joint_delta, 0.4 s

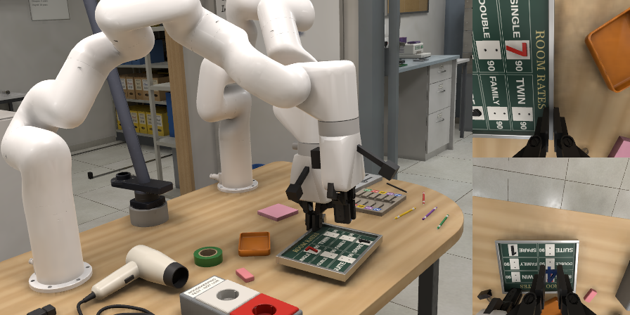R joints 75 38 -54 99 34 58 11, 562 -32 130, 6 0 -100, -2 -100 0, 16. L joints 8 16 24 132 -4 31 -56, 446 67 53, 0 -9 -100, -100 2 0, 6. Camera 937 -922 490, -55 79 -25, 83 56 -6

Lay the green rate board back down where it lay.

R500500500500500500500484 L507521491506485470509494
